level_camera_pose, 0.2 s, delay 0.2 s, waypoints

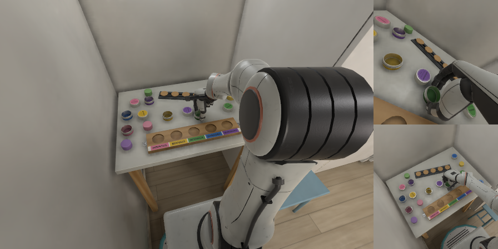R 71 592 612, -1 100 -1, -17 1 99, 50, tips 21 32 176, 33 104 178, 9 103 177, -14 57 91, -30 56 82. Camera 622, 0 74 67, 100 0 0
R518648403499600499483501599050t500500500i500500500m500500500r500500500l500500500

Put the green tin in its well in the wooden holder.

R517645401500600499482501598034t501509498i500495499m499497499r500500494l501501495
